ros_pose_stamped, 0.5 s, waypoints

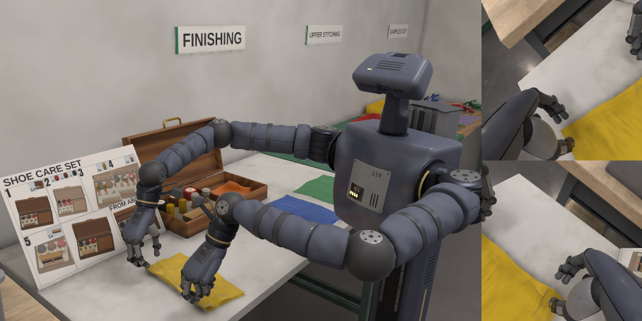R 632 -257 57, -27 1 -96, 90 35 -25, 29, tips 15 25 124, 23 69 125, 6 69 125, -10 40 66, -22 39 60. L 579 -65 56, -23 -16 -96, -96 -14 25, 29, tips 15 -25 125, 24 -68 125, 6 -69 125, -10 -40 66, -21 -39 60. Base. Camera 980 699 680, -52 -79 -33, -84 54 3
right_pose: {position: {x: 0.6321, y: -0.2569, z: 0.0567}, orientation: {x: -0.564, y: -0.814, z: 0.073, w: 0.118}}
right_gripper: {position: 0.0287}
right_thumb: {thumb_x: 0.0151, thumb_y: 0.0252, thumb_z: 0.1245}
right_index: {index_x: 0.0233, index_y: 0.0688, index_z: 0.1254}
right_middle: {middle_x: 0.0059, middle_y: 0.0691, middle_z: 0.1252}
right_ring: {ring_x: -0.0099, ring_y: 0.0398, ring_z: 0.0665}
right_little: {little_x: -0.0216, little_y: 0.0393, little_z: 0.0599}
left_pose: {position: {x: 0.5792, y: -0.0654, z: 0.0562}, orientation: {x: 0.755, y: -0.640, z: -0.037, w: 0.134}}
left_gripper: {position: 0.0286}
left_thumb: {thumb_x: 0.0148, thumb_y: -0.0249, thumb_z: 0.1248}
left_index: {index_x: 0.0236, index_y: -0.0680, index_z: 0.1250}
left_middle: {middle_x: 0.0062, middle_y: -0.0690, middle_z: 0.1254}
left_ring: {ring_x: -0.0095, ring_y: -0.0401, ring_z: 0.0663}
left_little: {little_x: -0.0213, little_y: -0.0389, little_z: 0.0597}
base: {forward: 0.0000, left: 0.0000, turn_left: 0.000}

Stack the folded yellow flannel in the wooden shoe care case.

right_pose: {position: {x: 0.6349, y: -0.2563, z: 0.0707}, orientation: {x: -0.564, y: -0.817, z: 0.056, w: 0.105}}
right_gripper: {position: 0.0288}
right_thumb: {thumb_x: 0.0150, thumb_y: 0.0245, thumb_z: 0.1247}
right_middle: {middle_x: 0.0060, middle_y: 0.0690, middle_z: 0.1257}
right_little: {little_x: -0.0214, little_y: 0.0393, little_z: 0.0600}
left_pose: {position: {x: 0.5820, y: -0.0648, z: 0.0702}, orientation: {x: 0.757, y: -0.643, z: -0.025, w: 0.113}}
left_gripper: {position: 0.0285}
left_thumb: {thumb_x: 0.0149, thumb_y: -0.0250, thumb_z: 0.1248}
left_index: {index_x: 0.0237, index_y: -0.0689, index_z: 0.1252}
left_middle: {middle_x: 0.0062, middle_y: -0.0689, middle_z: 0.1253}
left_ring: {ring_x: -0.0096, ring_y: -0.0401, ring_z: 0.0664}
left_little: {little_x: -0.0212, little_y: -0.0390, little_z: 0.0598}
